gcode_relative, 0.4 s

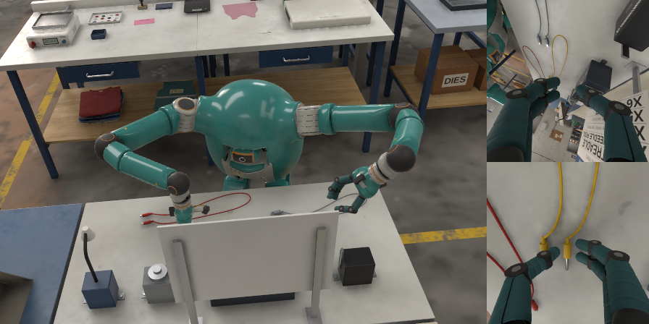R 481 -135 27, 0 1 -100, 97 25 0, 23, tips 0 -21 145, 12 19 147, -12 19 147. L 476 338 247, 0 -64 -77, 87 38 -32, 24, tips 0 21 145, 12 -20 146, -12 -20 146. Base. Camera 1460 306 1207, -75 -18 -64, -19 98 -5

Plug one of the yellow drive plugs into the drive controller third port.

T1 G91 G1 X-0.1 Y0.2 Z-10.5 A0.0 B0.0 C0.0 S24.1
T2 G91 G1 X0.0 Y0.0 Z0.0 A0.0 B0.0 C0.0 S24.1
